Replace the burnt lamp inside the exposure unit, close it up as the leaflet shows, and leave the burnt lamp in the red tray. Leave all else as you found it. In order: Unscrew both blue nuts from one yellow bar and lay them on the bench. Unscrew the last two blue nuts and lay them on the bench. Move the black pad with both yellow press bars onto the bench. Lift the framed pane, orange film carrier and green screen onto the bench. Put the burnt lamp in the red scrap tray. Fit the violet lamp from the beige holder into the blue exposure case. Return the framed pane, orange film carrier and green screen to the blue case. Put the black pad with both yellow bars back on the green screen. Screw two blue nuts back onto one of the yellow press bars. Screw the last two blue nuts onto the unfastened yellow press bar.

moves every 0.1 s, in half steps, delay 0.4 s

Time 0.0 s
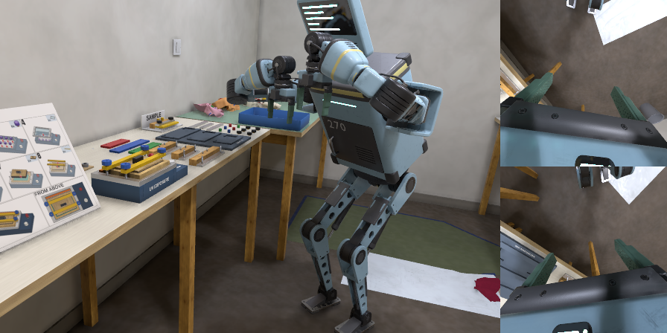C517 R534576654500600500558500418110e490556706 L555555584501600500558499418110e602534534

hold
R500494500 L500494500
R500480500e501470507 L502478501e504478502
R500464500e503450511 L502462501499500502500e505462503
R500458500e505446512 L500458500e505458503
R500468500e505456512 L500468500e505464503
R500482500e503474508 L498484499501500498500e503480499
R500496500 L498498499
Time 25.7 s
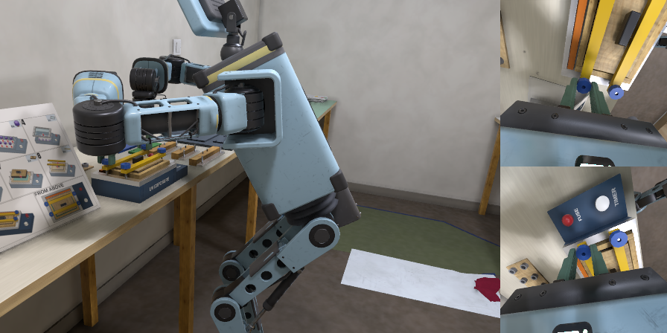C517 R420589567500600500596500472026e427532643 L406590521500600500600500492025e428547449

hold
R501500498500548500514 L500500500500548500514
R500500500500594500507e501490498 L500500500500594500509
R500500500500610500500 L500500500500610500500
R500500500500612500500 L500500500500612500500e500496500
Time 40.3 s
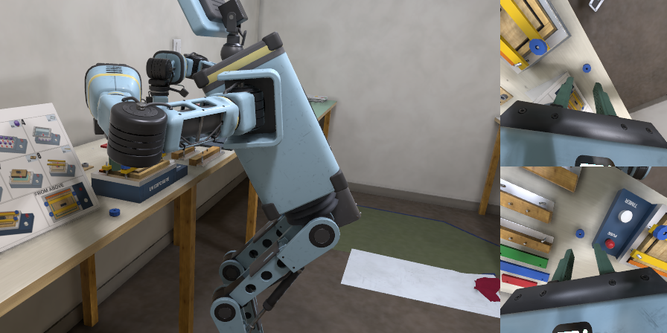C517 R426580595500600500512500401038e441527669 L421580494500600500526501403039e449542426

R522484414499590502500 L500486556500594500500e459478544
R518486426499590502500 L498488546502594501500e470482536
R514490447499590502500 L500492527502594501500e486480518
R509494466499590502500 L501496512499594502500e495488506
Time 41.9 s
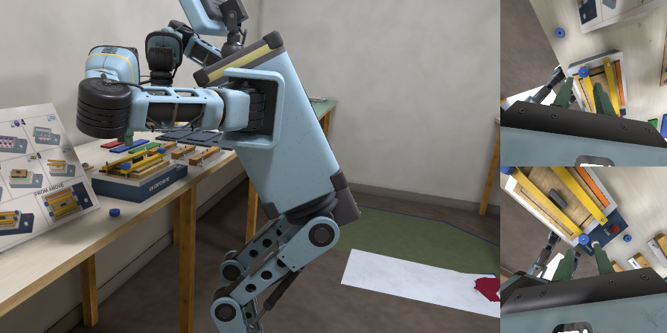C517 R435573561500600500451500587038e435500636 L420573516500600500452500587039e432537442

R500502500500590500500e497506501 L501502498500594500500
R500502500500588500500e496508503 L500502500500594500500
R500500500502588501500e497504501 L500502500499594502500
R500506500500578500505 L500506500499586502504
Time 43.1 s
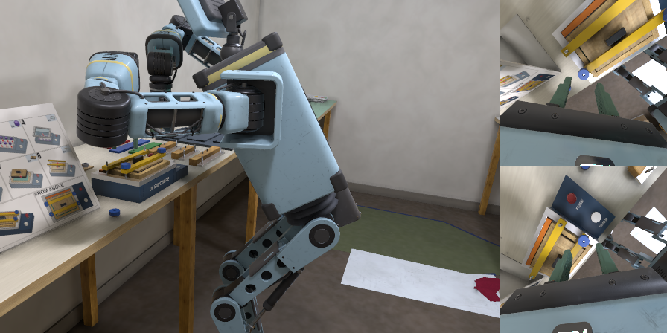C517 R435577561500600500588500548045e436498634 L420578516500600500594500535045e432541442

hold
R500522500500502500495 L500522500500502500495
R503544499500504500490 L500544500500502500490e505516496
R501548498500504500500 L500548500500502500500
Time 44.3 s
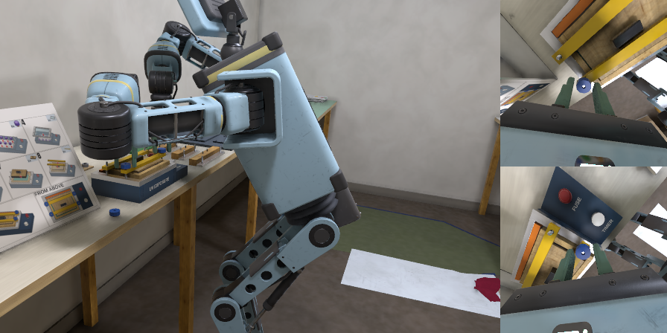C517 R435589561500600500589500545035e433503631 L420590516500600500594500533035e433546441

R498500499498382499500 L500500500500384500500
R498500499499384497490 L500500500502382501500
R499500497499384497500e492524507 L500500500502384501490
R499500497500384500500 L500500500501384498500e500494500
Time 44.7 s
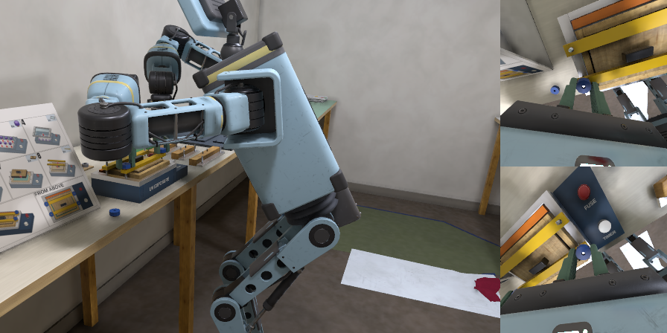C517 R435590561500600500549500587026e431507633 L420590516500600500561500579026e433546441

R499500497498384499500 L500500500503384499500
R498498495498384499500 L500500500503384499500
R498498495499384497500 L500500500502384501500
R500498496499384497500e495518502 L500500500502384501500e500496500
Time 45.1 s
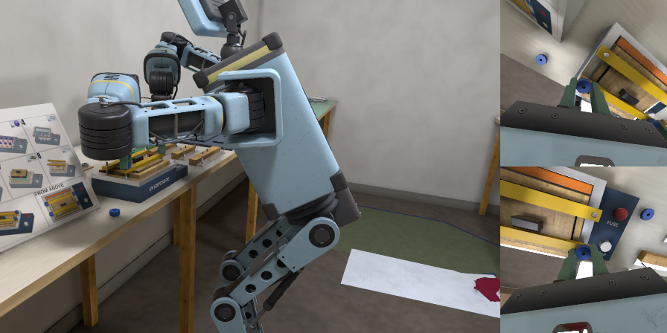C517 R435590562500600500463500593026e430512635 L420590516500600499476501597026e433546441

R501500494498384499500 L500500500502384501500
R501500494496384498500 L500500500502384501500
R501498494497384496500e496518503 L500500500502384501500
R501498494499384497500 L500500500502384501500e501498498
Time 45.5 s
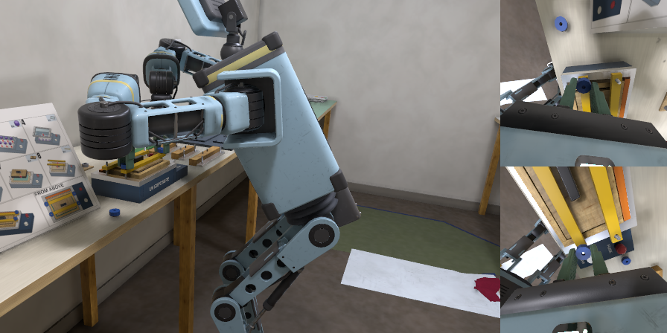C517 R435590562500600501405499530026e428517636 L420590516500600499410500543026e433546441

R504498493499384497500 L500500500502384501500
R504498493500384496500 L500500500502384501500
R504498493500384496500e496516498 L500500500502384501500e502496496
R505498494500384496500e497512501 L500500500502384501500
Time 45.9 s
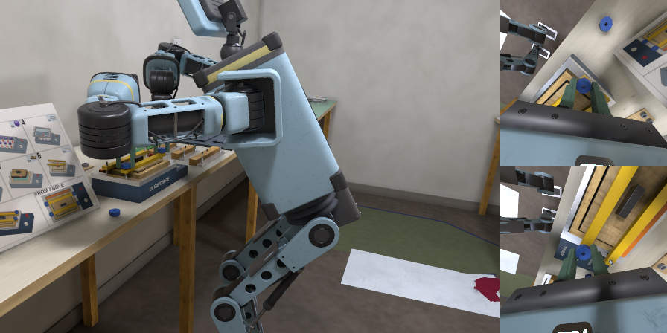C517 R434589562499600501423499436026e427521637 L420590516500600499415500447026e433546441

R505498496500384496500e497514501 L500500500502384501500
R505498496500384496500 L500500500502384501500
R505498496502384496500e496512495 L500500500502384501500
R505498496501384498500 L500500500502384501500
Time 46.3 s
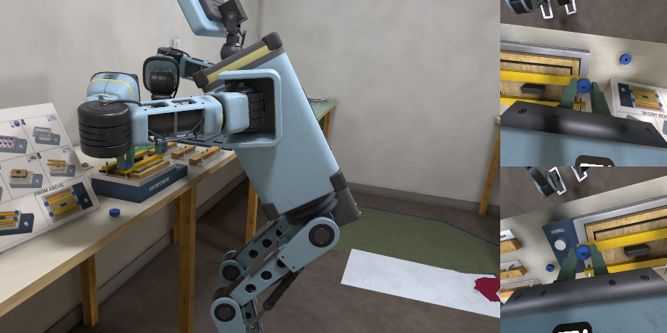C517 R434589562499600500501500400026e427525637 L420590516500600499488499401026e433545441

R504498497501382498500e498510499 L500500500502384501500e502496496
R504498497501382498500 L500500500502384501500
R504498497501392498500 L500500500502392501500
R503498499501434498500 L500500500502432501500
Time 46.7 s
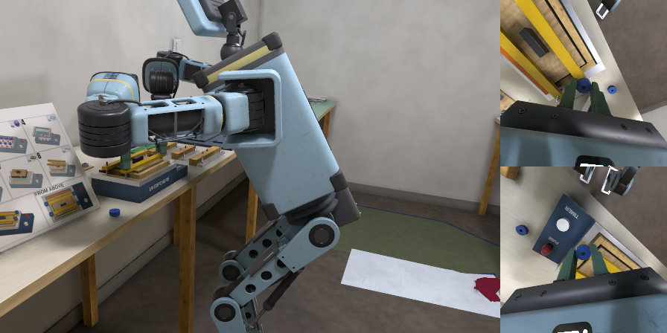C517 R434589561499600500578500437026e426528637 L420590516501600499569499428026e433546441

R503498499501476498500
hold
hold
R503498499501548498515e501488498 L500500500501548503514
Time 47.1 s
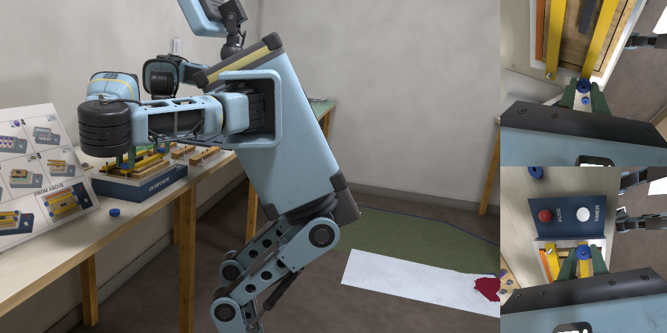C517 R435589561499600500600501495026e426530637 L420590516501600500598499483026e433545441

R503498499500596500507 L500500500501594503507
R500500500500612500500 L500500500500610500500e500496500
R500502500500612500500 L500500500500612500500
R498500499500612500500e502484501 L499500502500612500500
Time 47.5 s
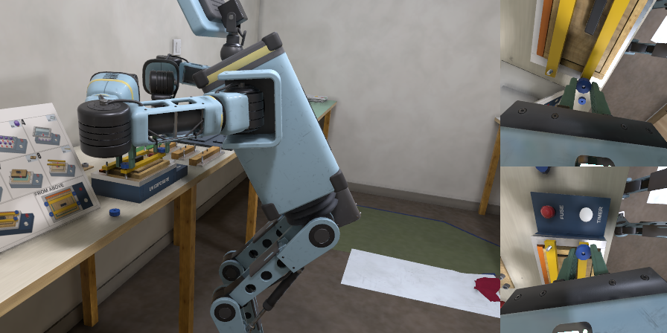C517 R435589561500600500598500482033e426530637 L420590516500600500595500468027e433545441

R500500500500612500500 L500500500499610502500
R500500500500610500500 L500500500499610502500
R500500500500610500500e503486499 L500500500500612500500e501498498
R499500502499612502500 L500500500500612500500
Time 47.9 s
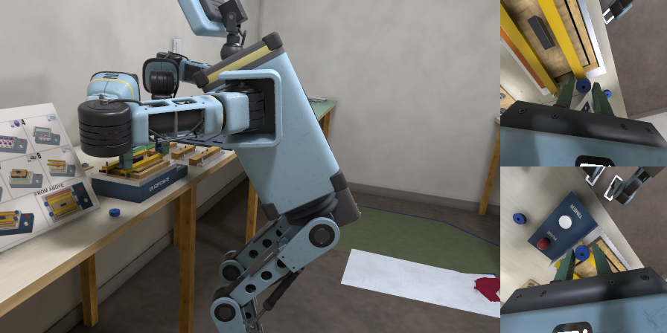C517 R435589561500600500541500409033e426527637 L420590516500600500529500404033e433545441

R499500502501612503500 L500500500500612500500
R500500500500612500500e504482497 L500500500499612502500
R500500500500612500500 L500500500499610502500
R500500500500610500500 L501500498498610499500e499496502
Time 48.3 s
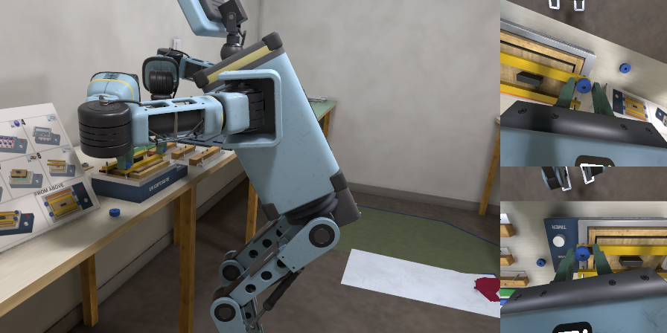C517 R435589561500600500468500405033e427524637 L420590516500600500456500410033e433545441

R500498500499610502500 L500500500498612499500
R500500500502612501500 L500500500499612502500
R500502500502612501500e504480497 L500502500499612502500
R500500500499612502500 L500500500500612500500
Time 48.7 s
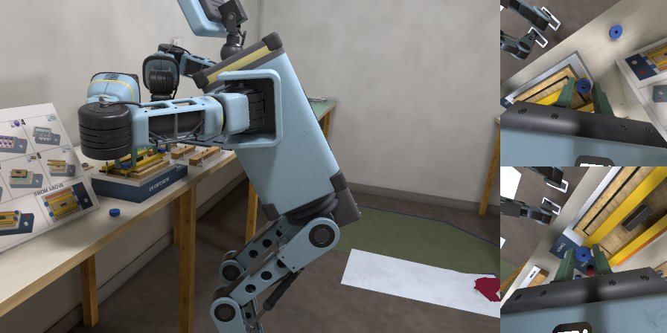C517 R435589561500600500408500461033e427520636 L420590516500600500404500474033e433546441

R500498500499610502500 L500498500500610500500e501494498
R499500502500610500500 L500500500500610500500
R500500500500612500500e506478497 L500500500499612502500
R500500500502612501500 L500500500499612502500
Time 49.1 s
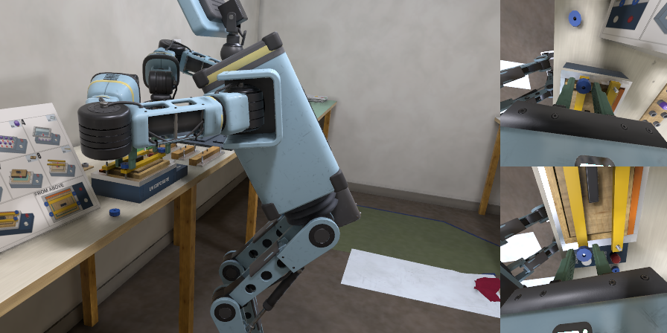C517 R435589561500600500410500544033e428517636 L420590516500600500417500556033e433547441

R500500500502612501500 L500500500500612500500
R500500500499612502500e508476493 L500500500500612500500e500498500
R500500500500610500500 L500500500500610500500
R500498500500604500487 L500500500500604500487
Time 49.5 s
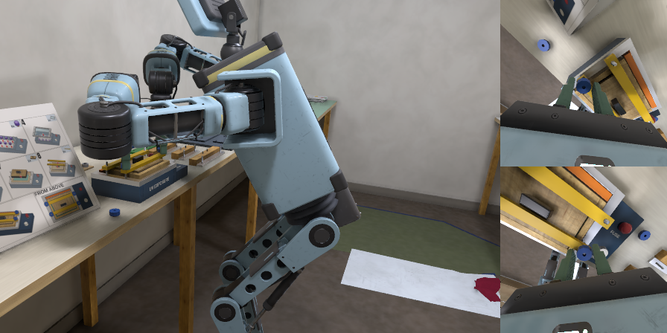C517 R435589561500600500475500597033e430512635 L420590516500600500488500599033e433546441

R500500500500536500500 L500500500500534500500
R500500500500446500500e496508503 L500500500500446500500e500494500
R498500499500398500500 L500500500500400500500
R498500499500386500500 L498500499500388500500
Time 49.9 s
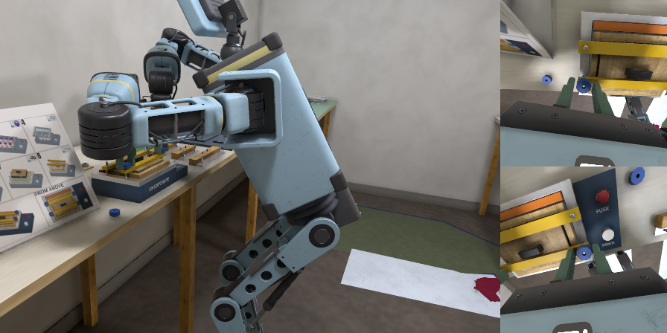C517 R435589561500600500555500584032e431507633 L420590516501600500565500576026e433547441

R498500499501386498494 L498500499500388500494
R498500499501386498500e493520505 L498500499500388500500e499496497
R499500497499386497500 L498500499500388500500
R499500497499386497500 L498500499500388500500
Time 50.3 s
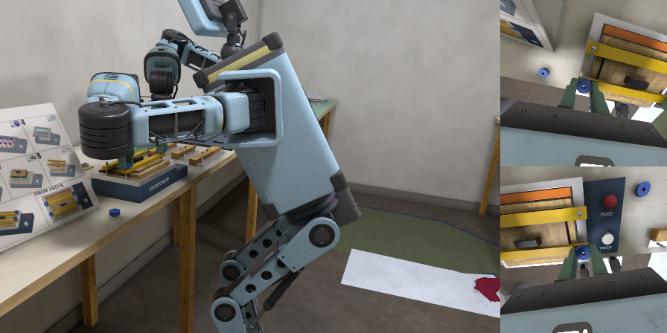C517 R435589562500600500498500600024e430511634 L420590516500600500511500599025e433546441

R499500497498386499500e495518504 L498500499502388501500
R500500496498386499500 L498500499502390501500
R500500496498386499500 L498500499502390501500e502494496
R500500496499386497500 L498500499502388501500
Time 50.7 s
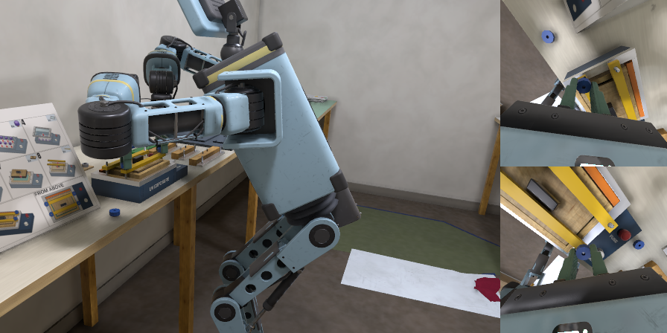C517 R435589562500600500423500564024e429516636 L420590516500600500432500573024e433546441

R500500496499386497500e496516503 L498500499502388501500
R500500496499388497500 L498500499502388501500
R502500496499388497500 L500500500502388501500
R502500496499386497500 L501500498502388501500e503494499
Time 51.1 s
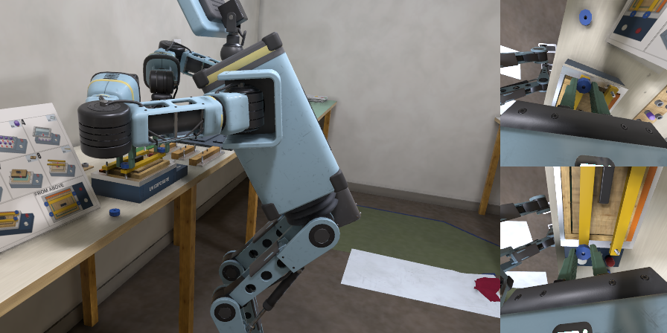C517 R435589562499600501401499484024e428520636 L420590517500600500400500497024e433546441

R502500496500386496500 L501500498502388501500
R502500496500386496500 L501500498502390501500
R502500496500386496500e498514499 L500500500501390498500e500504500
R504500497501386498500 L500500500501388498500e499494502
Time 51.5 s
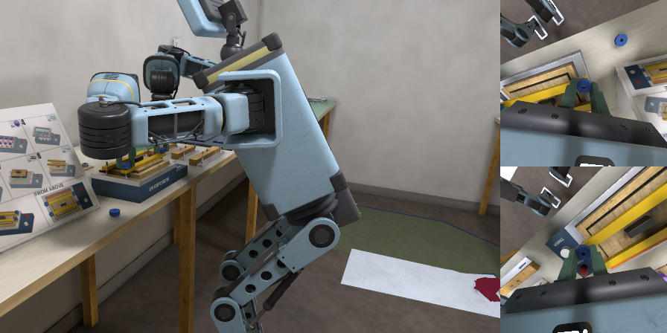C517 R434589562499600500447499415024e427523637 L420590516500600500437500422025e433546441

R504500497501386498500 L500500500503388499500
R504500497501386498500 L500500500502388501500
R504500497501386498500 L500500500502388501500
R503500499501386498500e499508497 L500500500502388501500e501496498
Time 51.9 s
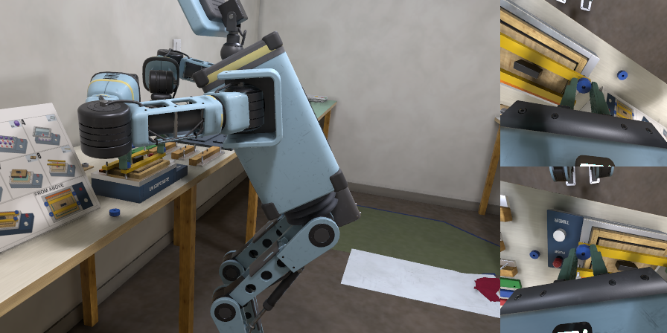C517 R434589562499600500539500408024e427526638 L420590516500600499527499404024e433545441

R503500499501388498500 L500500500502390501500
R501500498501418498500 L500500500502418501500
R501500498501462498500 L500500500502464501500
L500500500502492501500
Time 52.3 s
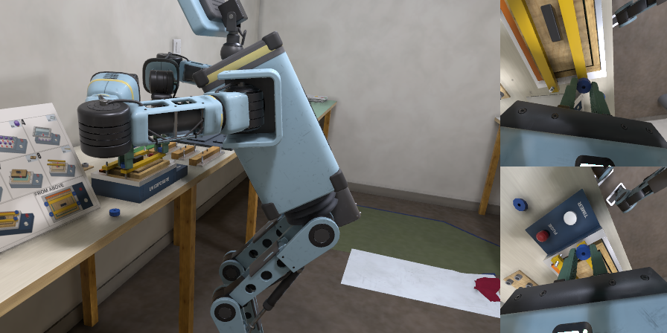C517 R435589561499600499595501469024e426529638 L420590516500600499591499458024e433545441

hold
R501500498501500498515 L500500500502500501515
R501500498501530498509 L500500500502530501509
R500500500500576500500e501492498 L500500500502576501500
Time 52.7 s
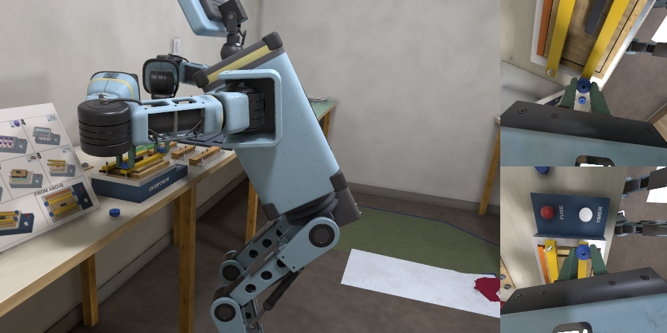C517 R435589561499600500600501496024e426530638 L420590516500600499599499483024e433545441

R500500500500602500500 L500500500500604500500e500498500
R501500503500610500500 L500498500499610502500
R500498500500612500500 L499498502499610502500
R500500500500612500500e502488496 L500502500500612500500
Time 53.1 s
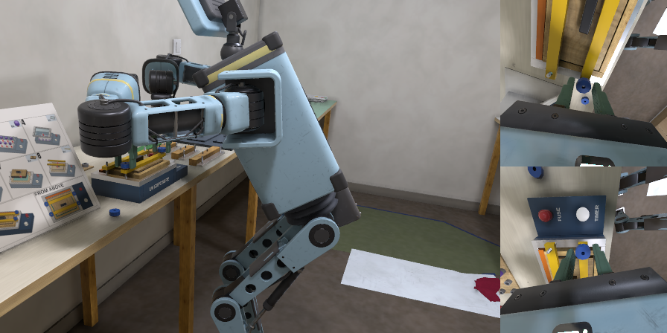C517 R435589561500600500595500469033e426529637 L420590516500600500590500457033e433546441

R500500500502612501500 L500500500500612500500e501498498
R500500500502610501500 L500500500500612500500
R500500500499610502500 L500500500500612500500
R500500500499612502500e504484502 L500500500499610502500e500498500
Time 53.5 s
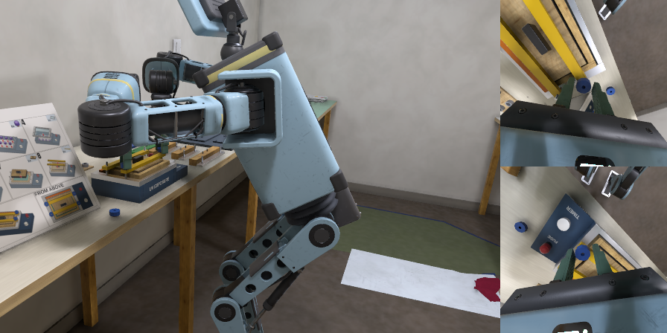C517 R435589561500600500539500408033e426527637 L420590516500600500527500404033e433546441

R499500502500612500500 L500500500499610502500
R500500500500612500500 L500500500497612501500
R500500500500612500500e504484497 L500500500498612499500
R500500500502610501500 L500500500500612500500
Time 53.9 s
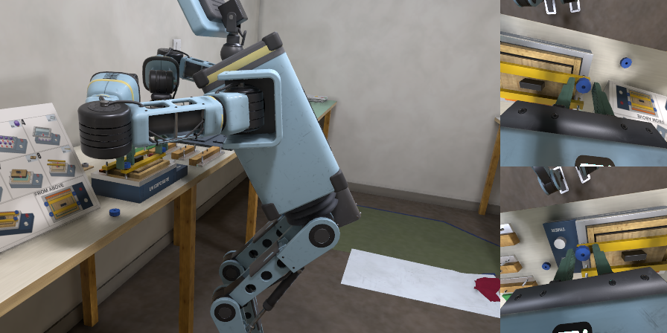C517 R435589561500600500447500415033e427524637 L420590516500600500437500423033e433545441

R500500500501610503500 L500500500500610500500e501496498
R500500500499612502500 L500502500499610502500
R499500502500612500500 L500500500499612502500
R499500502500612500500e506478497 L500500500500612500500
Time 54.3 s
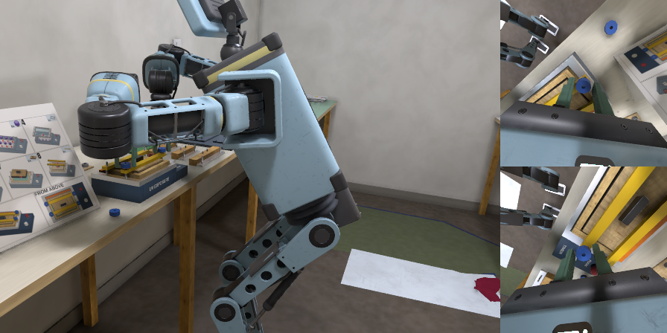C517 R435589561500600500404500473033e428520636 L420589516500600500401500487033e433546441

R500500500501612503500 L500500500500612500500
R501500498502610501500 L500500500499612502500e500496500
R500500500500610500500 L500500500499610502500
R499500502499612502500 L500500500500610500500
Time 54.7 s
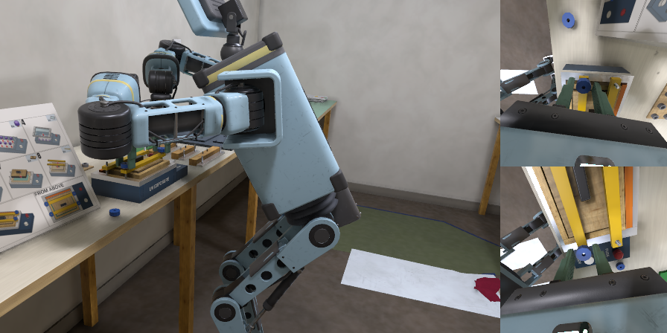C517 R435589561500600500417500556033e429516636 L420590516500600500425500566033e433546441

R500500500499612502500e508476493 L500500500500612500500
R500500500502612501500 L500500500499612502500
R500500500502610501500 L500500500499612502500e499496502
R500500500500568500487 L500500500500568500487
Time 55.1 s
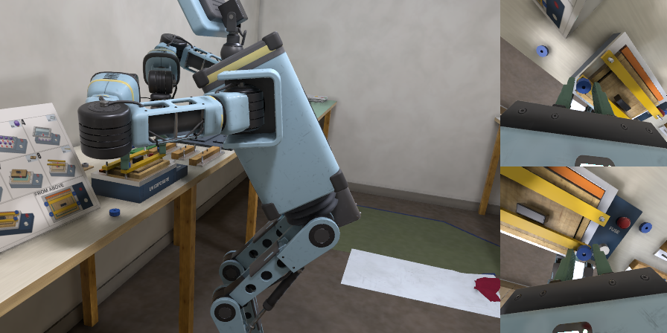C517 R435589562500600500487500599033e430512635 L420590516500600500500500600033e433546441

R500500500498480499500 L500498500500478500500
R500500500500412500500 L500500500501412498500
R498500499500390500500e493522505 L500500500501392498500
R498500499500388500500 L500500500500388500500e499494502
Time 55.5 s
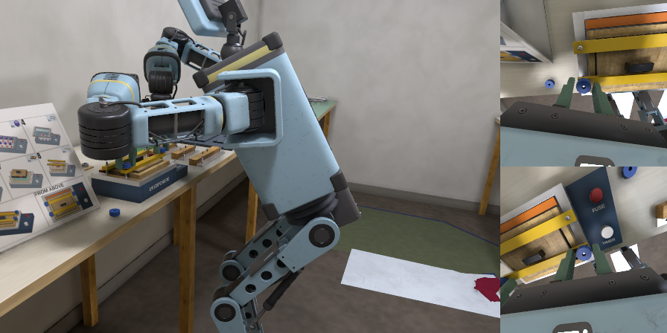C517 R435589561500600500556500583031e431507633 L420590516500600500566500575028e433546441

R498500499499388497492 L500500500500388500492
R499500497499388497500 L500500500500388500500
R499500497498388499500e495518504 L500500500500388500500
R499500497498388499500 L500500500500388500500e500496496
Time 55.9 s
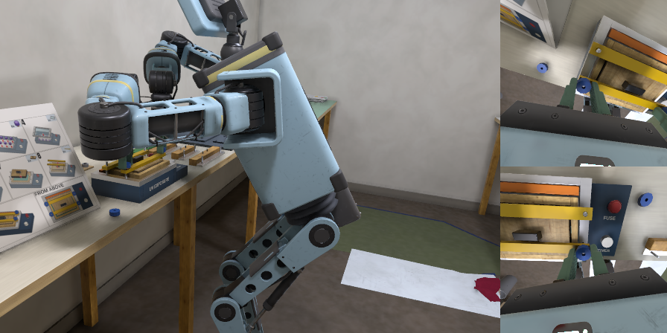C517 R435589562500600500485500599026e430512635 L420590516500600500498500600026e433546441

R499500497498388499500 L500500500502390501500
R499500497498388499500 L500500500503390499500
R499500497499388497500 L500500500503388499500
R499500497499390497500e495516504 L500500500500388500500e500494496
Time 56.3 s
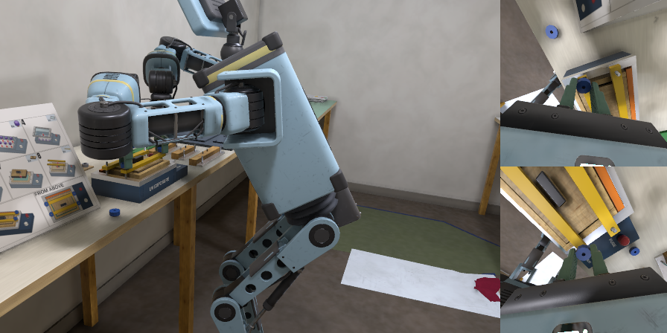C517 R435589562500600501415499553025e429516636 L420590516500600500423500564026e433546441

R501500498499390497500 L500500500500388500500
R501500498499388497500 L500500500501388498500
R501500498499388497500e497516501 L500500500501390498500
R501500498499388497500 L500500500501390498500
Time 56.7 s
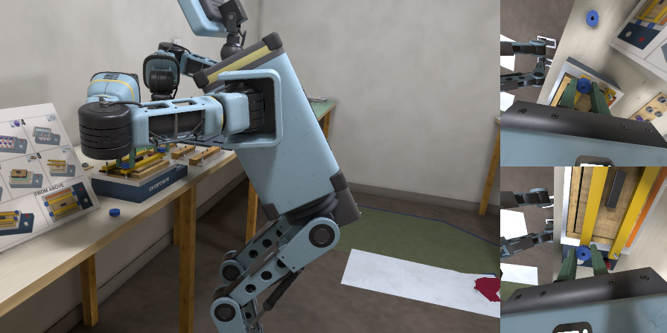C517 R435589562499600500404500471025e428520637 L420590516500600500401500484026e433545441

R501500498501388498500 L500500500503388499500
R501500498501388498500e495512497 L500500500503388499500e503494495
R501498498501388498500 L500500500503388499500
R501498498501388498500 L500500500502388501500
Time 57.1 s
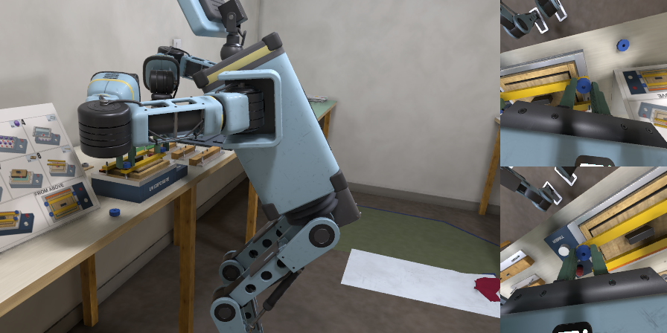C517 R435589562499600500459500409025e427524637 L420589516500600500447500415026e433546441

R501498498501388498500e497510501 L500500500502388501500
R501498498501388498500 L500500500503388499500
R501498498500390500500e496508500 L500500500503388499500e503496499
R501498498498390499500 L500500500502390501500
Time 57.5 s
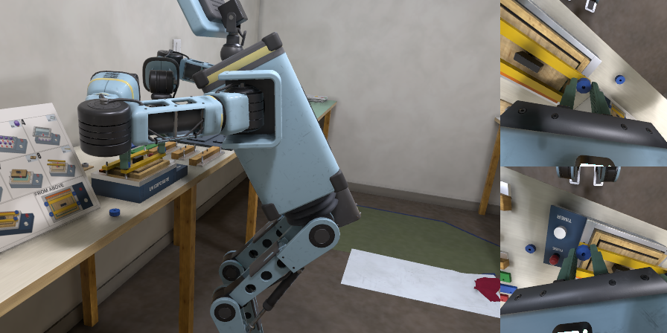C517 R435589562500600500542500409025e426528638 L420589516500600499529500404026e433545441

R501498498499402497500 L500500500500404500500
R501500498501444498500 L500500500500444500500
hold
R501500498498498499504
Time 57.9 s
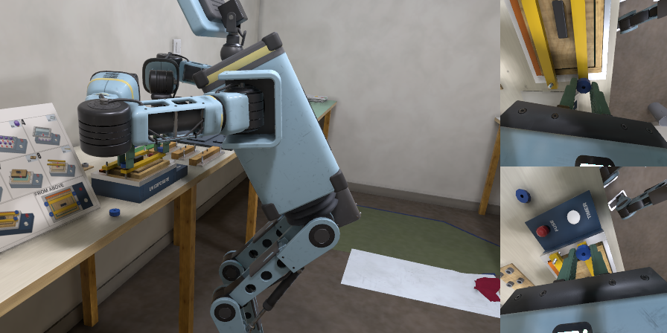C517 R435589562500600500596500471025e426530638 L420589516500600500591500459025e433545441

hold
hold
hold
hold
